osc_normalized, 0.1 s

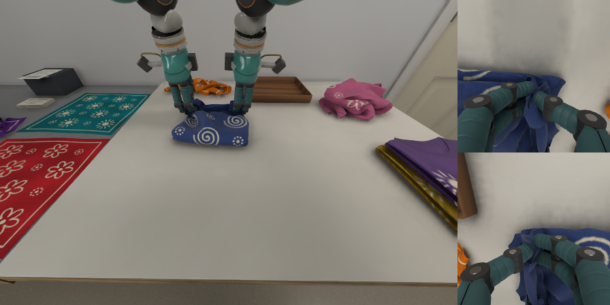R 615 -32 846, 29 5 -95, -96 0 -29, 0, tips 0 -8 143, 12 8 145, -12 8 145. L 611 105 845, 25 -4 -97, 97 -5 25, 0, tips 0 6 142, 12 -7 144, -12 -7 144. Base. Head 0 42. Camera 192 0 1049, 74 0 -67, 0 -100 0

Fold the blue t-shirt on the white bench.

[0.000, 0.000, 0.005, 0.000, -0.013, 0.000, 1.00, 0.000, -0.019, 0.016, 0.000, 0.016, 0.009, 0.000, 0.019, 0.013, 0.000, 0.000, 0.004, 0.000, -0.007, 0.000, 1.00, 0.000, 0.019, 0.016, 0.000, -0.016, 0.013, 0.000, -0.016, 0.009, 0.000, 0.000, 0.000, 0.000, 0.000]
